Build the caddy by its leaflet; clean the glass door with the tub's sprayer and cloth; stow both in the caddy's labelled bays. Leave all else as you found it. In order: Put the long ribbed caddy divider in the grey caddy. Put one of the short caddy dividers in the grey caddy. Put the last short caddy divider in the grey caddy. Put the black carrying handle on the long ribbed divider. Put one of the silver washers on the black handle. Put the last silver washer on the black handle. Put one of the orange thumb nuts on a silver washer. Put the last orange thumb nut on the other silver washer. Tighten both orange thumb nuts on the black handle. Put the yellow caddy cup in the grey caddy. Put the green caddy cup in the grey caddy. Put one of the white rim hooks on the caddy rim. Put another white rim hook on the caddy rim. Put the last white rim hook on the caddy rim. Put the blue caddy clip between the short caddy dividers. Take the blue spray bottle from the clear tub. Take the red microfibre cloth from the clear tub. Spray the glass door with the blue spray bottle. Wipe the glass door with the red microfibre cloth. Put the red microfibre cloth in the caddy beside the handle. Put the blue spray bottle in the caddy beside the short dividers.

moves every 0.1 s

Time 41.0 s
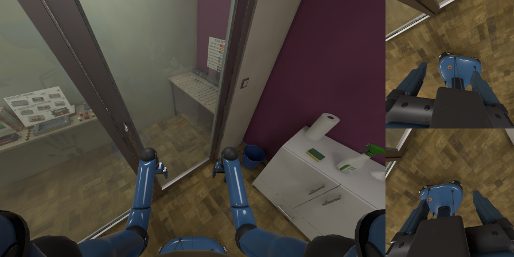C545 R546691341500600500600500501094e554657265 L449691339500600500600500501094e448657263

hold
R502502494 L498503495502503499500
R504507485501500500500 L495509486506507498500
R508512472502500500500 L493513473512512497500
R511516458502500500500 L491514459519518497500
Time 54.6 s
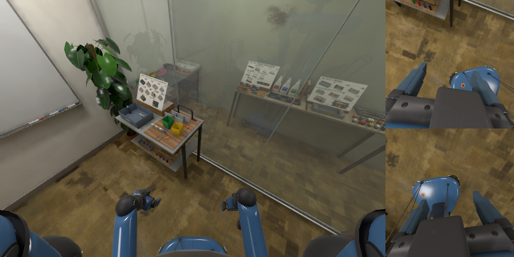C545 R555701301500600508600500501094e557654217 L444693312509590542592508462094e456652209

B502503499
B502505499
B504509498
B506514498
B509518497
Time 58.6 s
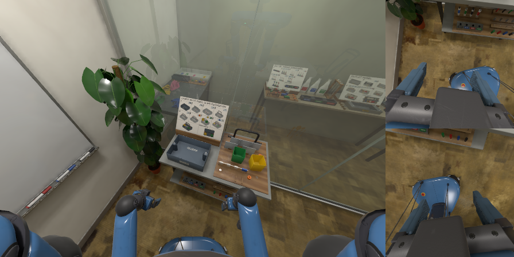C545 R555701301500600508600500501094e559654216 L444693312509590542592508462094e458652209

B515531495
B513527495
B511523496
B510519497
B507515497
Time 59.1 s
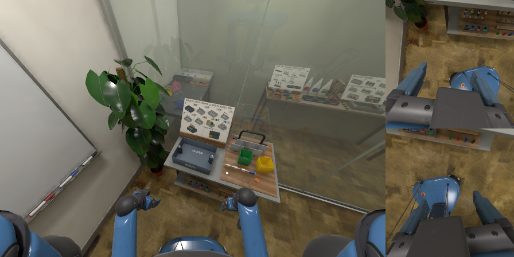C545 R555701301500600508600500501094e557654217 L444693312509590542592508462094e457652209

B505511498
B503506499
hold
hold
hold
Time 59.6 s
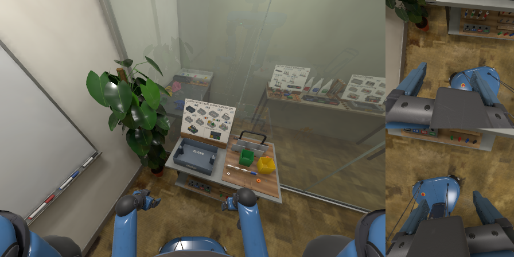C545 R555701301500600508600500501094e556654217 L444693312509590542592509462094e455652210

R500497500 L500497500
R499492500e500492500 L499492500e500492500
R499489500e500487500 L499489500e500487500
R500492500e500490500 L500492500e500489500
hold
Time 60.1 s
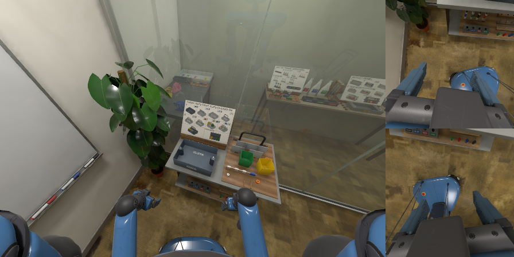C545 R555701301500600508600500501094e556654217 L444693312509590542592508462094e456652210

hold
hold
hold
hold
B502500500
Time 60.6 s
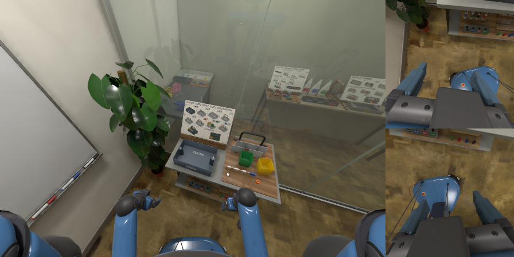C545 R555701301500600508600500501094e556654217 L444693312509590542592509462094e455652210

B506499500
B512496500
B519494500
B525492500
B530491500
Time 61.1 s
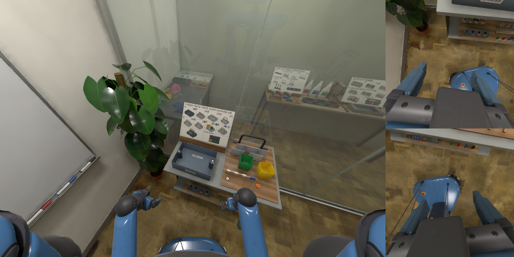C545 R555701301500600508600500501094e556654216 L444693312509590542592509462094e455652209

B535489500
B538489500
B540488500
B541488500
B542487500
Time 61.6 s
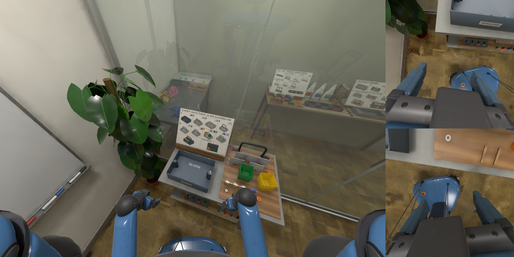C545 R555701301500600508600500501094e556654215 L444693312509590542592509462094e455652208

B542487500
B540488500
B537489501
B533490501
B528491500
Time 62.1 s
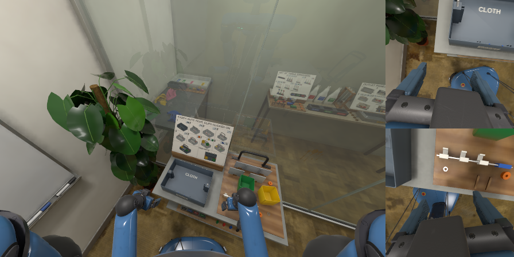C545 R555701300499600507600500501094e555654215 L444693312509590542592508462094e455652207

B523493500
B518494500
B512496500
hold
hold
